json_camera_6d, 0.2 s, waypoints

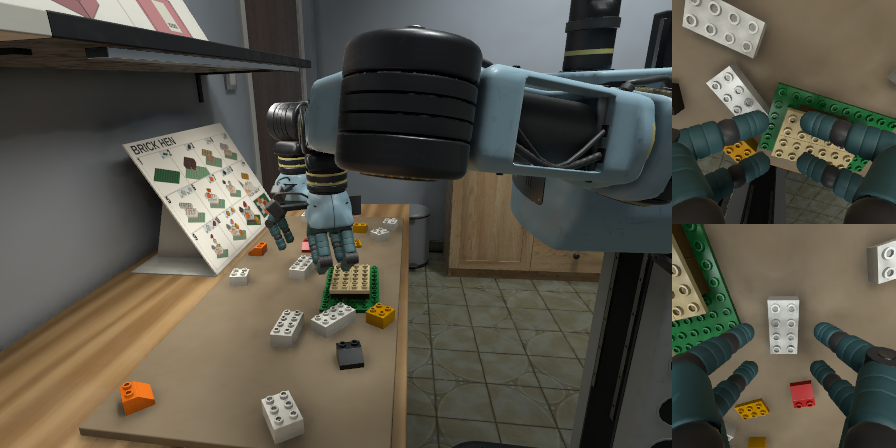R -66 32 788, 5 95 32, -95 -5 29, 47, tips 18 -31 131, 19 32 131, -19 31 131, -19 -32 131. L -7 76 650, 4 95 32, -21 -31 93, 20, tips 19 18 109, 19 -18 109, -19 -18 109, -19 18 109. Base. Camera 1157, -4 -95 -32
{"right": {"position": [-0.066, 0.032, 0.788], "rotation": [-0.295, 0.319, -0.901, -0.954, -0.053, 0.294], "gripper": 0.047, "thumb": [0.018, -0.031, 0.131], "index": [0.019, 0.032, 0.131], "middle": [-0.019, 0.031, 0.131], "ring": [-0.019, -0.032, 0.131]}, "left": {"position": [-0.007, 0.076, 0.650], "rotation": [-0.976, 0.107, -0.189, -0.214, -0.309, 0.927], "gripper": 0.020, "thumb": [0.019, 0.018, 0.109], "index": [0.019, -0.018, 0.109], "middle": [-0.019, -0.018, 0.109], "ring": [-0.019, 0.018, 0.109]}, "base": [0.000, 0.000, 0.000]}

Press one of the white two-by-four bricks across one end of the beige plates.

{"right": {"position": [-0.068, 0.036, 0.780], "rotation": [-0.295, 0.314, -0.902, -0.955, -0.056, 0.293], "gripper": 0.046, "thumb": [0.018, -0.032, 0.131], "index": [0.019, 0.031, 0.131], "middle": [-0.019, 0.031, 0.131], "ring": [-0.019, -0.031, 0.132]}, "left": {"position": [-0.017, 0.079, 0.641], "rotation": [-0.739, 0.244, -0.628, -0.673, -0.213, 0.708], "gripper": 0.020, "thumb": [0.019, 0.018, 0.109], "index": [0.019, -0.018, 0.109], "middle": [-0.019, -0.018, 0.109], "ring": [-0.019, 0.017, 0.109]}, "base": [0.000, 0.000, 0.000]}
